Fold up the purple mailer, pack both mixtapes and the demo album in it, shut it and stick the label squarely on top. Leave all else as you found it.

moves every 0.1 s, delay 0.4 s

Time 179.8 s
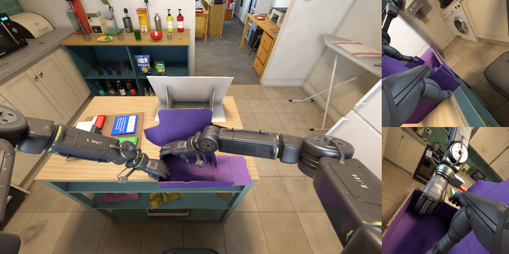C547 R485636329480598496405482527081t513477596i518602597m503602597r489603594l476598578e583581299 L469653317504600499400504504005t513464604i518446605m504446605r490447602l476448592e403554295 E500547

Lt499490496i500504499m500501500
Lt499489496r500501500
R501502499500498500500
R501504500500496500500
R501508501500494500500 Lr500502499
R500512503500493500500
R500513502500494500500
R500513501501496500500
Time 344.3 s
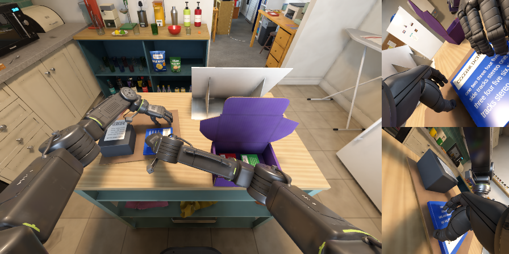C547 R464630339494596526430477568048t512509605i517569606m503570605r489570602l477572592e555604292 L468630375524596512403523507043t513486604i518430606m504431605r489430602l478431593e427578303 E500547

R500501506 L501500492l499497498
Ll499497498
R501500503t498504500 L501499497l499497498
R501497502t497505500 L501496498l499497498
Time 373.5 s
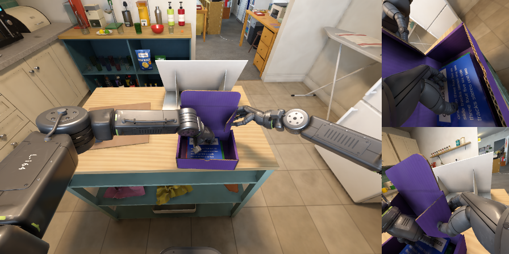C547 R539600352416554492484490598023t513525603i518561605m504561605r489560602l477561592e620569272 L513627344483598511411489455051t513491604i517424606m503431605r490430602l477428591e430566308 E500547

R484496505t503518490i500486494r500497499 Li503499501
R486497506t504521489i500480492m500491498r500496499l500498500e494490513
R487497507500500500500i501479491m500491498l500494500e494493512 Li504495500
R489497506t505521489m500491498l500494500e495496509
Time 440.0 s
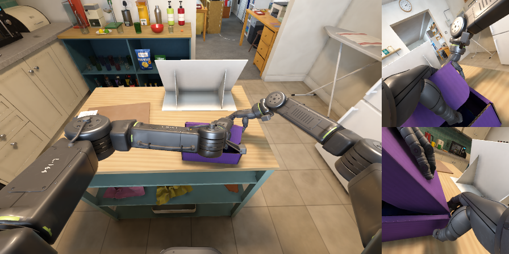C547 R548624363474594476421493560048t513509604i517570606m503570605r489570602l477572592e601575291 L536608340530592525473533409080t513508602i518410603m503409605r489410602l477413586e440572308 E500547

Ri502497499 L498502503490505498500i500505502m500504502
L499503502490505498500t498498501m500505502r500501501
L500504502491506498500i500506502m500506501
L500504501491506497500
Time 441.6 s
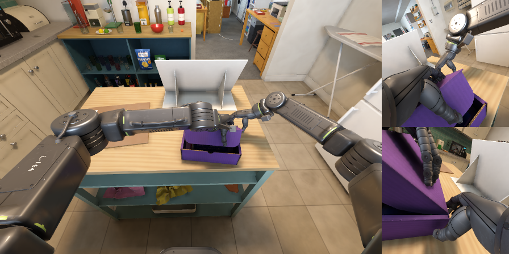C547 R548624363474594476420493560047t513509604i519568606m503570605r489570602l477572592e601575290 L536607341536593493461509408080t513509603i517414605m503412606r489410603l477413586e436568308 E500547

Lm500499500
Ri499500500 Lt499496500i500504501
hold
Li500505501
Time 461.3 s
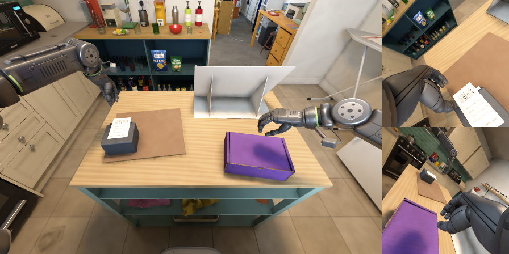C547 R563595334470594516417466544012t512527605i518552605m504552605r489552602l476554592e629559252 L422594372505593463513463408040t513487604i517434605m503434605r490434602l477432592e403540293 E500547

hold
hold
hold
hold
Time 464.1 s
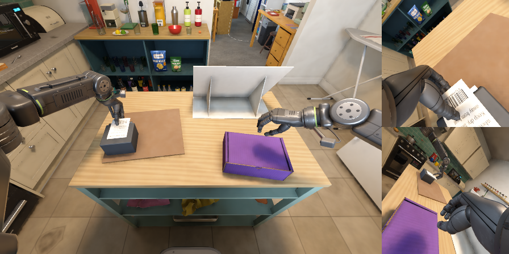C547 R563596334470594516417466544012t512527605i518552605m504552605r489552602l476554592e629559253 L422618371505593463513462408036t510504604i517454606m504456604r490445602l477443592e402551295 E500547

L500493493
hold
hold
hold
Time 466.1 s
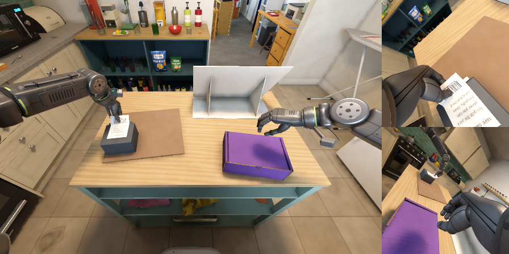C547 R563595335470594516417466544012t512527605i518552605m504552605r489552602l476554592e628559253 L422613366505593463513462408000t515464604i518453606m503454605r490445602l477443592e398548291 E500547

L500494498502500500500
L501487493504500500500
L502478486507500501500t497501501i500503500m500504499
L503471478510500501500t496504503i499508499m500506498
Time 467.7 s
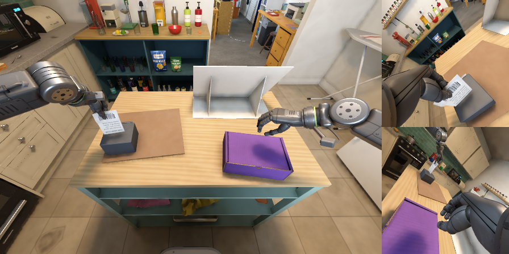C547 R563595335470594516417466544012t512527605i518552605m504552605r489552602l476554592e629559253 L425588346500600497514497401000t512466605i518456606m503458604r490445602l477443592e380542266 E500547

Le501495500
hold
hold
hold
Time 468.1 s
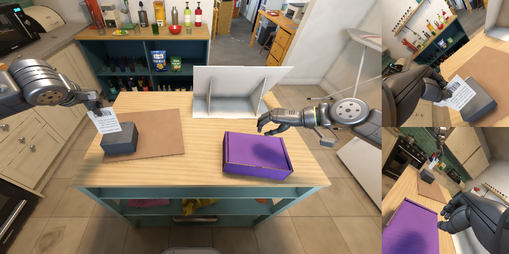C547 R563595335470594516417466544012t512527605i518552605m504552605r489552602l476554592e629559253 L426582343499600505514505401000t512466605i518456606m503458604r490445602l477443592e378543261 E500547

B500499500
B498493500
B496481500
B493467500
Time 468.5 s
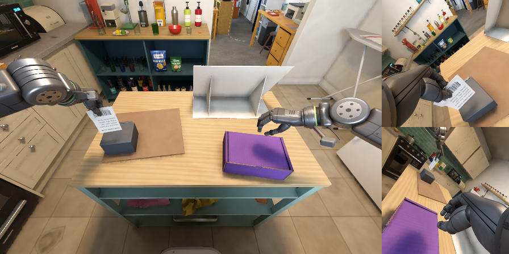C547 R563595335470594516417466544012t512527605i518552605m504552605r489552602l476554592e629559253 L426582343500600505514505401000t512466605i518456606m503458604r490445602l477443592e378541261 E500547

B490455500
B487446501
B486440501
B486438501
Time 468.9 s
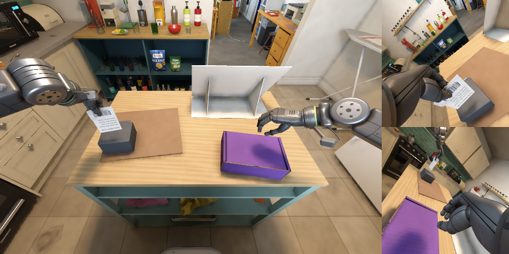C547 R564595334470594516416467544012t512527605i518552605m504552605r489552602l476554592e629559253 L426582342500600505514505401000t512466605i518456606m503458604r490445602l477443592e378541261 E500547

B487440500
B488445500
B490454500
B492465501
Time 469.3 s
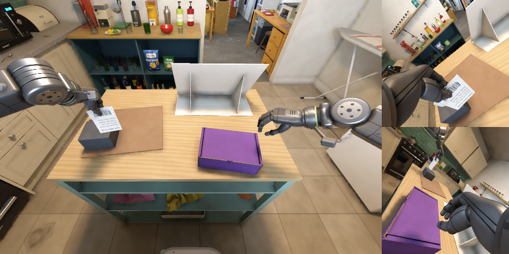C547 R563595335470594516417466544012t512527605i518552605m504552605r489552602l476554592e629559253 L426582343499600505514505401000t512466605i518456606m503458604r490445602l477443592e378541261 E500547

B495478500
L495501499
hold
hold
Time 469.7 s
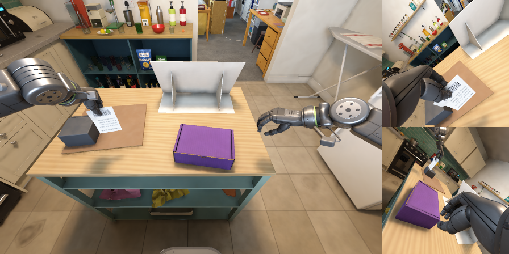C547 R562595335469594516417466544012t512527605i518552605m504552605r489552602l476554592e625559254 L425581343499600505514505401000t512466605i518456606m503458604r490445602l477443592e374541261 E500547

hold
hold
hold
hold
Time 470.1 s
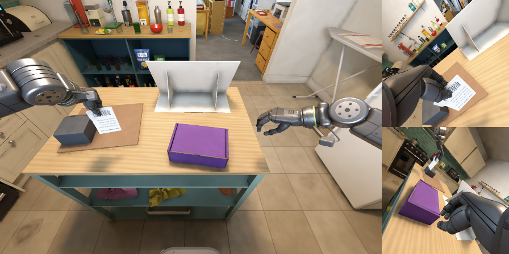C547 R562595335470594516417466543012t512527605i518552605m504552605r489552602l476554592e628559254 L425582343500600505514505401000t512466605i518456606m503458604r490445602l477443592e377541260 E500547

L499500499
hold
hold
hold
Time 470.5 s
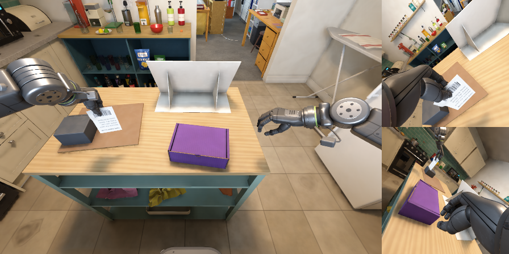C547 R563595335470594516417466544012t512527605i518552605m504552605r489552602l476554592e628559253 L426582343499600505514505401000t512466605i518456606m503458604r490445602l477443592e377541261 E500547

R495501497501500502500 L506499498
R486504495503500505500 L513499496501501500500
R470509491506501510500 L528499494501503500500
R457513488509501515500 L542499491501505500500
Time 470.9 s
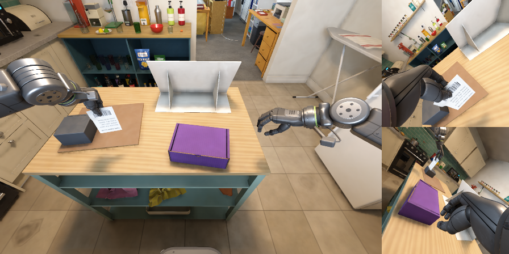C547 R563595335470594516417466544012t512527605i518552605m504552605r489552602l476554592e629559253 L426582343500600505514505401000t512466605i518456606m503458604r490445602l477443592e378541261 E500547

R449516486510501518500 L553499489502506500500
R451516486510501518500 L558498488502506500500e519485531
R463512489507501514500 L559498488502506500500e523481533
R478507493504501509500 L559498488502506499500e529473533
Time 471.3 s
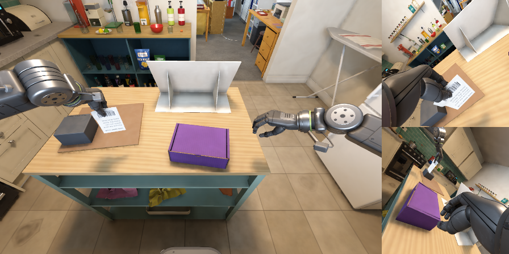C547 R557597333464591519419459542012t512527605i518552605m504552605r489552602l476554592e629560253 L431582342499600506512506401000t512466605i518456606m503458604r490445602l477443592e378540262 E500547

R490503496 L559498488502506499500e535468533
L559498488502506500500e538466532
L558499488502506500500e544466531
L557499488502506500500e546470529
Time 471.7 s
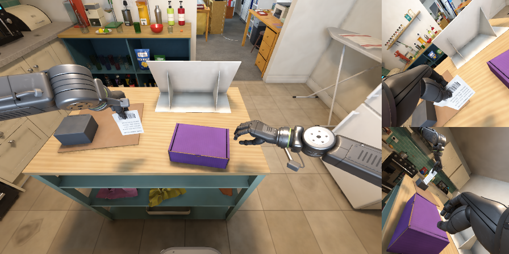C547 R541601330448580528429441538012t512527605i518552605m504552605r489552602l476554592e628566253 L450581338499600508506508400000t512466605i518456606m503458604r490445602l477443592e384536272 E500547

L553501489501506500500e545476526
L549503489501505499500e542484524
L544506490501505499500e542483519
L541508491502504499500e542485517
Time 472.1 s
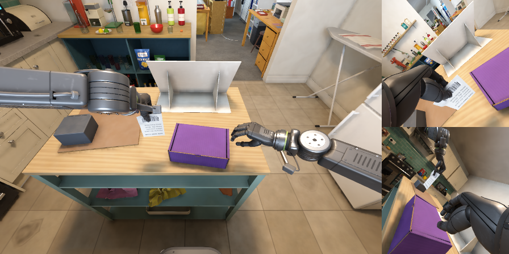C547 R540602329446579529431439538012t512527605i518552605m504552605r489552602l476554592e627568254 L467581335500600510500510400000t512466605i518456606m503458604r490445602l477443592e396525283 E500547

R499499499 L540508491502504500500e541489516
L539508491502504500500e539496516
L539508491501505499500e540497514
L538508492501505499500e542492509
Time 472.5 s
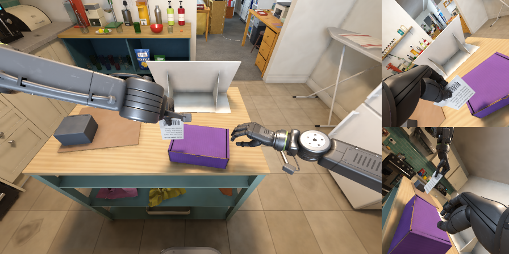C547 R540602329446579529431439538012t512527605i518552605m504552605r489552602l476554592e627568254 L484582332501599511494511401000t512466605i518456606m503458604r490445602l477443592e411518291 E500547

L532507493e537491506
L524505494501503500500
L514503496
hold
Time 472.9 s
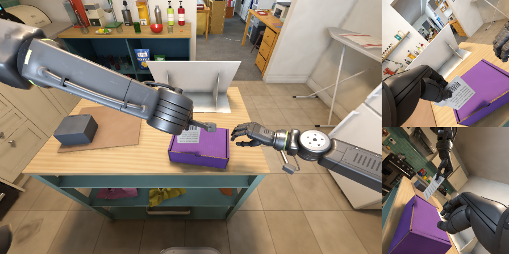C547 R540602329446579529431439538012t512527605i518552605m504552605r489552602l476554592e627568254 L498585330501599513489513401000t512466605i518456606m503458604r490445602l477443592e425515296 E500547

hold
hold
L499499498
hold
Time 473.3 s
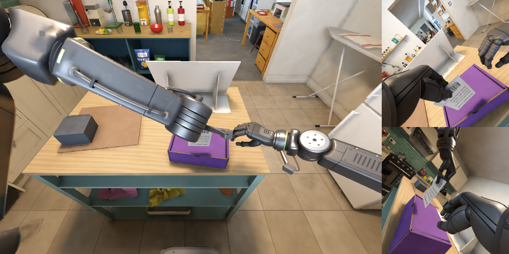C547 R539602329446579529431439538012t512527605i518552605m504552605r489552602l476554592e626568254 L508587328501599514485514402000t512466605i518456606m503458604r490445602l477443592e435513298 E500547

hold
hold
hold
hold
R498499499 L498499499
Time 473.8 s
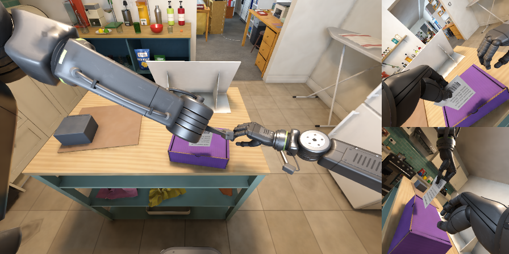C547 R540602329446579529431439538012t512527605i518552605m504552605r489552602l476554592e627568254 L508587328502599514485514402000t512466605i518456606m503458604r490445602l477443592e436513298 E500547

hold
L498499499
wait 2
L498501498500501499500
L498503497500503499500
L497508496500506499500
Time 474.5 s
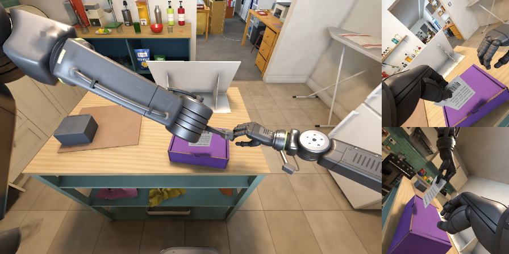C547 R539602329446579529431439538012t512527605i518552605m504552605r489552602l476554592e627568254 L508587328502599514485514402000t512466605i518456606m503458604r490445602l477443592e435513298 E500547

L496512495500509499500
L496515495500510498500
L496515496500509498500
L498513502499506499500
L500510508497503500500
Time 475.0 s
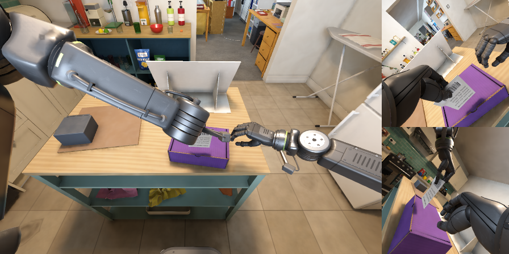C547 R539602329446579529431439538012t512527605i518552605m504552605r489552602l476554592e627568254 L507589328503599514481514403000t512466605i518456606m503458604r490445602l477443592e434514299 E500547

L502507515495501501500e503504503
L503506519494500501500e504504503
L503506523493500501500e505504503
L503508524493500500500e506506504
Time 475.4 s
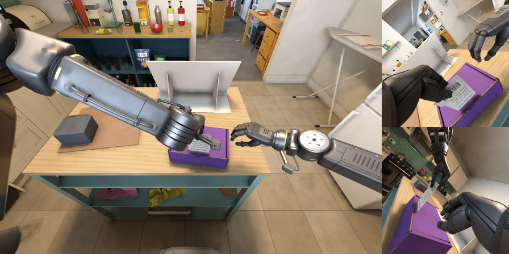C547 R539602329446579529431439538012t512527605i518552605m504552605r489552602l476554592e627568254 L507594327506599513472514405000t512466605i518456606m503458604r490445602l477443592e431517300 E500547

L502509524492500500500e507508505
L502511523492500501500
L502513522492500501500
L503515521493500501500
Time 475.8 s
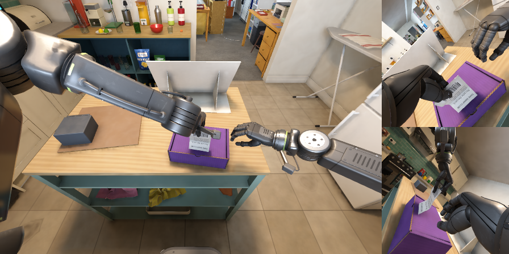C547 R539602329446579529431439538012t512527605i518552605m504552605r489552602l476554592e627568254 L508596334504600505472506404000t512466605i518456606m503458604r490445602l477443592e431519301 E500547

L502517520493500501500
L502518519494500501500
L502518517494500501500e508522509
L501519514495499501500e505528510
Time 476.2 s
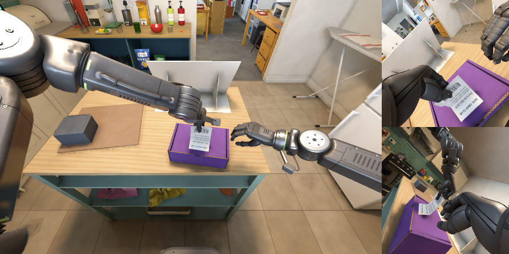C547 R539602329446579529431439538012t512527605i518552605m504552605r489552602l476554592e627568254 L509600341503600495472496404000t512466605i518456606m503459604r490445602l477443592e434522303 E500547

L501518512495500501500e504528509
L500517510496500500500e501527507
L500512507497500500500e501522505
L500508503e499516503
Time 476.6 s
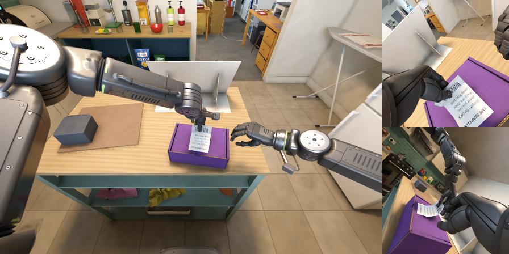C547 R539602329446579529431439538012t512527605i518552605m504552605r489552602l476554592e627568254 L510606348502599487472488405000t512466605i518456606m503459604r490445602l477443592e437528306 E500547

Le499510502
hold
hold
L499499499
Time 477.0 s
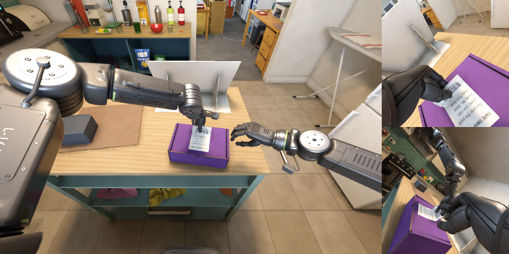C547 R539602329446579529431439538012t512527605i518552605m504552605r489552602l476554592e627568254 L510612351501598482472483405000t512466605i518456606m503459604r490445602l477443592e438536308 E500547

hold
hold
R493501500499501499500
R485505501497502498500
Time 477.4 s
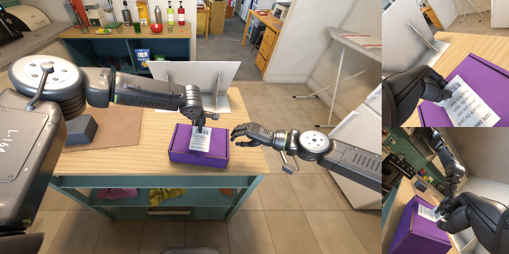C547 R539602329446579529431439538012t512527605i518552605m504552605r489552602l476554592e627568254 L510613351501598482472483405000t512466605i518457605m503459604r490445602l477443592e437539309 E500547

R477508502495503496500
R472510502494503495500
R471510502494504494500e490483535
R470510502493503495500e488487535
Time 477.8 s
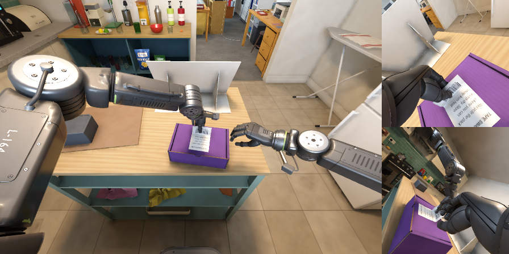C547 R538602329446579529431439539012t512527605i518552605m504552605r489552602l476554592e627568254 L510613351501598482472483405000t512466605i518457605m503459604r490445602l477443592e437539309 E500547

R465511503493503495500e483506534
R458514505492504494500e477526534
R456514507494505495500
R460512509
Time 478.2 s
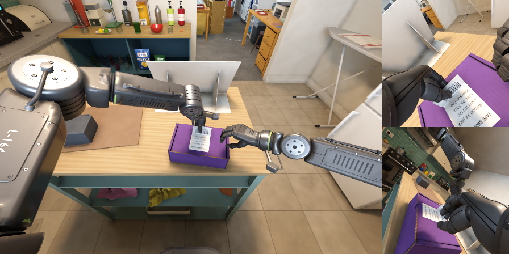C547 R530606330452584525429446545012t512527605i518552605m504552605r489552602l476554592e624565263 L510613351501598482472483405000t512466605i518457605m503459604r490445602l477443592e437539309 E500547

R470511507
R479510505
R488510502
R494509500
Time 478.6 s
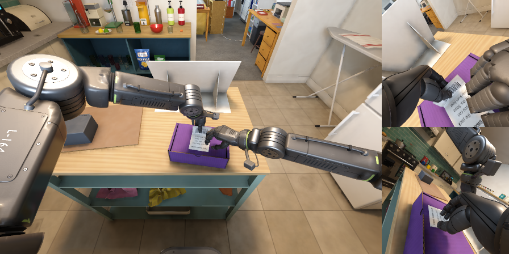C547 R517611332458589519428454552012t512527605i518552605m504552605r489552602l476554592e618570274 L510612351501598482472483405000t512466605i518457605m503459604r490445602l477443592e437538308 E500547

hold
R499504499
hold
Rt500496501
